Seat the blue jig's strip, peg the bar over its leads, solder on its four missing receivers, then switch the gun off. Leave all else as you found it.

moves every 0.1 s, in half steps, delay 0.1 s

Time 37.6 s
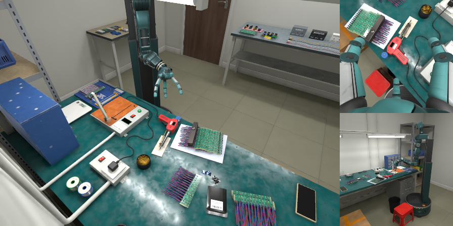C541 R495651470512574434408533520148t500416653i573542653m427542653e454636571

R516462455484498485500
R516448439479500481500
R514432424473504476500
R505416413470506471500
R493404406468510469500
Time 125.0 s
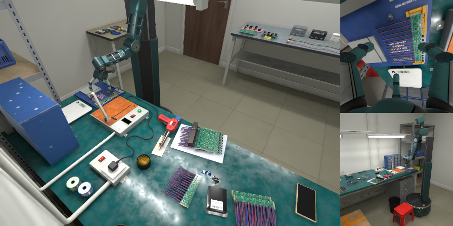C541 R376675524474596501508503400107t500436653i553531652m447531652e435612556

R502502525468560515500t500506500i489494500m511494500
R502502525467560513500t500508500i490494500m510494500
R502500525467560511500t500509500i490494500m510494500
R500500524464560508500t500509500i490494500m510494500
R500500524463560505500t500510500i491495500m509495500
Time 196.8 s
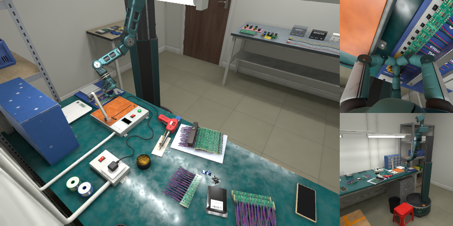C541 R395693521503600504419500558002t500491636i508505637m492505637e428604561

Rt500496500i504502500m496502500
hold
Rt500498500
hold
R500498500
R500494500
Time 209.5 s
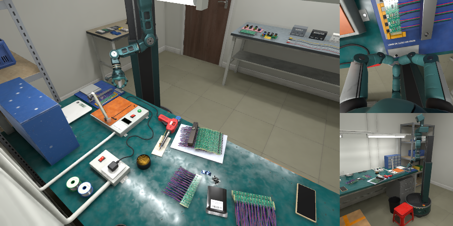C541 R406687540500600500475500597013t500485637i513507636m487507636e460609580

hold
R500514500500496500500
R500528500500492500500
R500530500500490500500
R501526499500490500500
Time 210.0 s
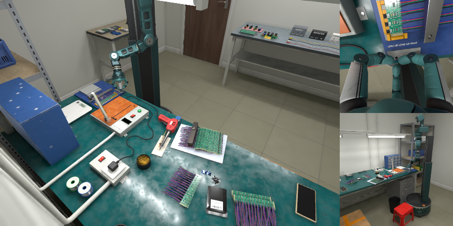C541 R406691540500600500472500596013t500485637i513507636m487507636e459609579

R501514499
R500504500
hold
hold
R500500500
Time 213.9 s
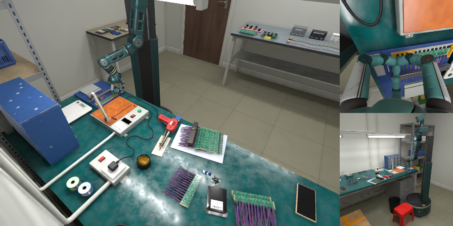C541 R399689528488599489406485469002t500492636i508505636m492505636e439608566

R487500481513428501500
R487500481513428498500
R486500480514430496500
R484502478512430495500
R486504477511432494500
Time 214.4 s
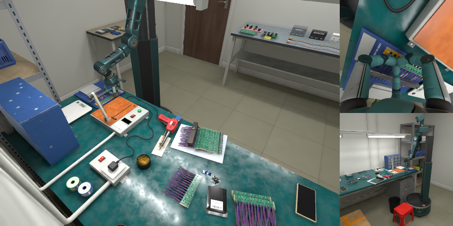C541 R395689523495600495453493412002t500492636i508505636m492505636e432604555

R487512481510444495500
R491518486507460495500
R497514492503480497500
hold
hold
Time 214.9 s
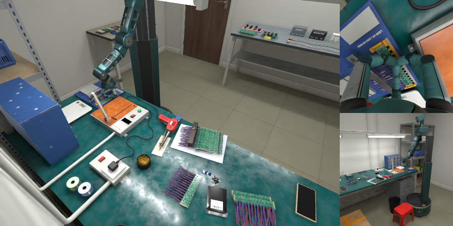C541 R393692519500600500490500401002t500492636i508505636m492505636e426598544

R500500503500500500500
hold
R500500500
hold
R501502499
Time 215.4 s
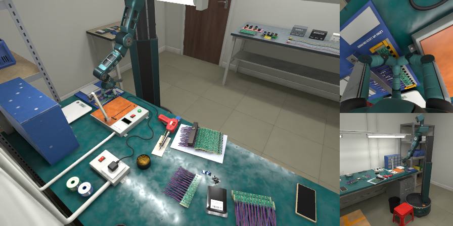C541 R393692519500600500490500401002t500492636i508505636m492505636e426598544

R500504500
R500504500
hold
R500502500
hold
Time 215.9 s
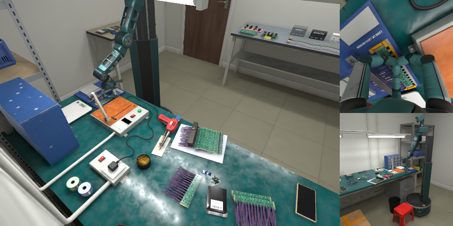C541 R393693519500600500490500401002t500492636i508505636m492505636e425598543

hold
hold
Rt500501500m501499499
Ri499499500
R500498500t500499500i501500500m499500500
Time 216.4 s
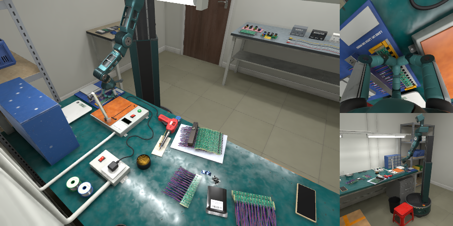C541 R393693519500600500490500401002t500492636i508505636m492505636e425598543

Rt500498500i501501500m499501500
hold
Rt500498500
hold
Rt500503500i498499500m502499500
Rt500505500i496498500m504498500
Rt500505500i496498500m504498500
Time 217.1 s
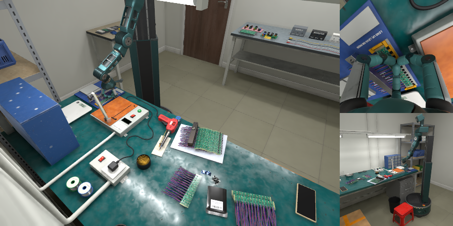C541 R393693519500600500490500401004t500490637i509505636m491505636e426598543

Rt500501499i499499499m501500499
Rt500502498i498499498m502499498
Ri498499497
Rm502499498
hold
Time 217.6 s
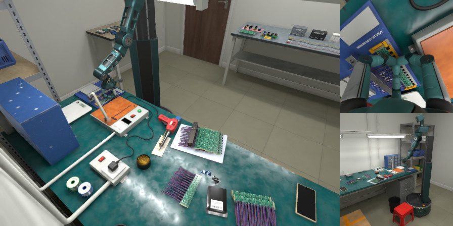C541 R393693519500600500490500401001t500492637i508505637m492505637e426598543

hold
Rt500501499i499499499m501499499
Rt500501500i499500500m501500500
Rt500499500i501500500m499500500
Rt500498500i502501500m498501500
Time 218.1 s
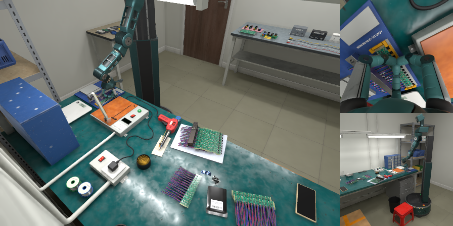C541 R393693519500600500490500401002t500492637i508505637m492505637e426598543

Rt500494500i505503500m495503500
Ri504502500m496502500
Rt500496499
hold
R500498500
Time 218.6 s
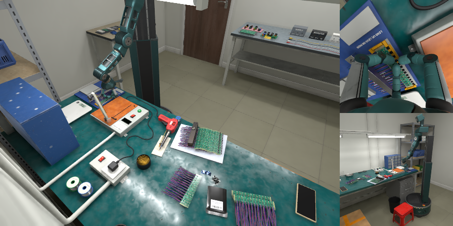C541 R393693519500600500490500401011t500486637i512507637m488507637e426598543

R500496500
R500490500
R500478500
R501464501
R501450501
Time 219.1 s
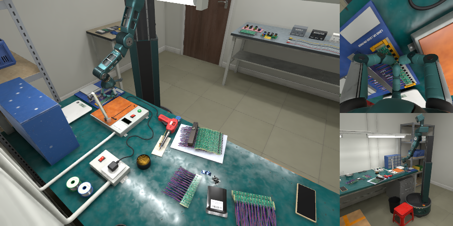C541 R393690519500600500490500401013t500485636i513507637m487507637e427599545

R501448501
R500458500
R499472499
R500488500
hold
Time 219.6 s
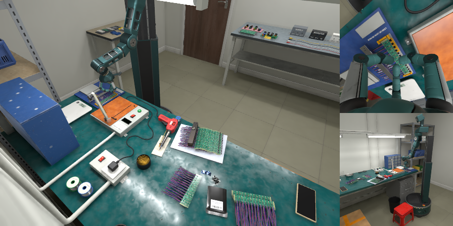C541 R393679519500600500490500401013t500485636i513507637m487507637e431602550

hold
R500510500500530500500t500502500i498499500m502499500
R500522500500560500500t500502499i497498498m503498498
R499524499500570500500t500502500i499499500m501499500
R499520499500570500500
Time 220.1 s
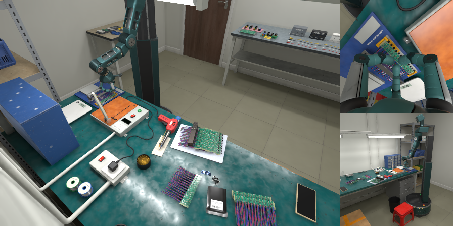C541 R393681519500600500468500405010t500487636i511507636m489507636e428601549

R500516500500572500500
R499516501500572500500
R499516501500572500500
R500516500500572500500
R500518500500570500500
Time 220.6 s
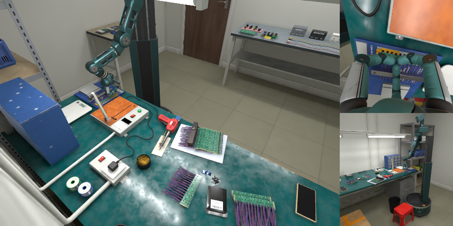C541 R393686519500600500416500446009t500488636i511506636m489506637e422598549

R499520501500570500500
R500522503500568500500
R500520500499558501500
R500512500497534500500
R500504500499512499500
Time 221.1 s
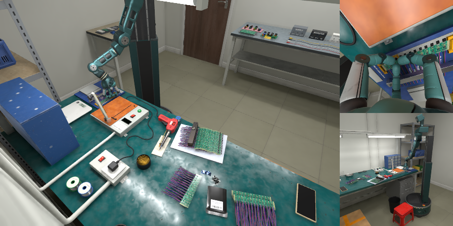C541 R393691519500600501400500501009t500488636i511506636m489506637e421600553

R500500500500502500500
hold
hold
hold
R501504501
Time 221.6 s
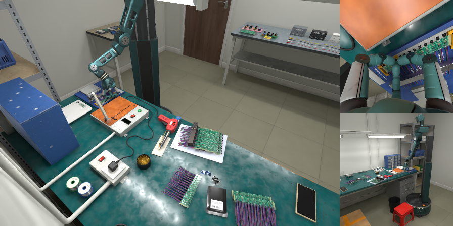C541 R393692519500600500401500512009t500488636i511506636m489506637e421600554

R500506503
R499506501
R500504500
R500502500
R500502500
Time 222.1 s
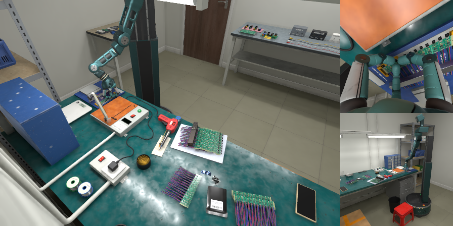C541 R393693519500600500401500511009t500488636i511506636m489506637e420599553

hold
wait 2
Rt500502500i498499500m503499500
Rt500504500i496498500m504497500
Rt500504500i496498500
Rt500504500i496498500m505497499
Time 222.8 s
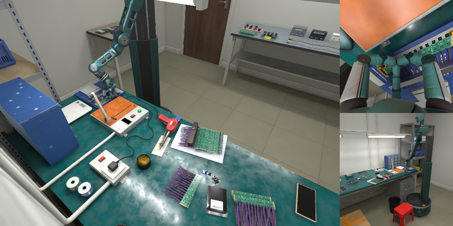C541 R393693519500600500401500511003t500490636i509505636m492505637e420599553

Rt500500499i499500500m501499499
Rt500501499i498499499m502499498
Ri498499498
hold
Ri499499499
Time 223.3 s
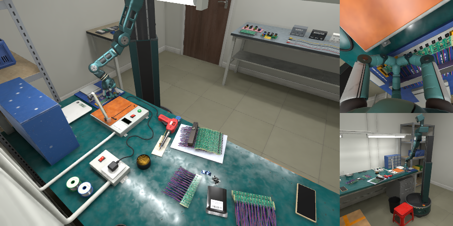C541 R393693519500600500401500511002t500490637i508505636m492505637e420599553

hold
hold
R500498500
R500496500
R500494500
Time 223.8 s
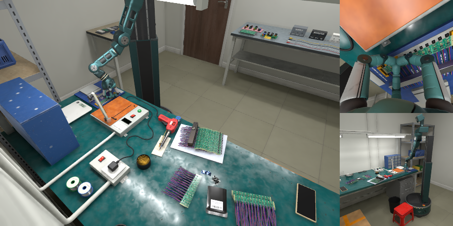C541 R393693519500600500401500511002t500491637i508505636m492505637e420599553

R500494500
hold
hold
hold
R501500499500514500500
R501500499500528500500
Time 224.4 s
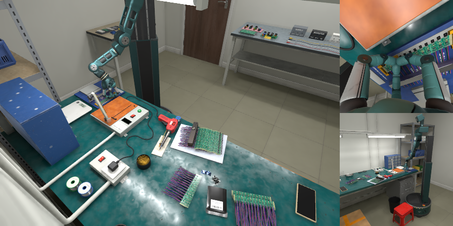C541 R393692519500600500401500511002t500491637i508505636m492505637e421600554

R500500500500534500500
R500500500500534500500
R501500501500534500500
R500500500499534501500
R500500500500534500500
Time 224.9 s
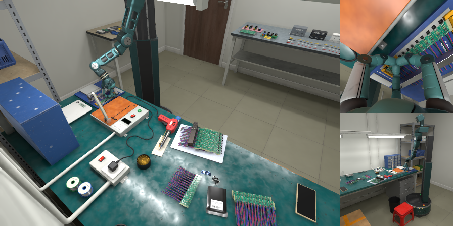C541 R393692519500600500408500540002t500491637i508505636m492505637e425602558

R500500500500530500500
R500500500500518500500
hold
R500500500499502501500
hold
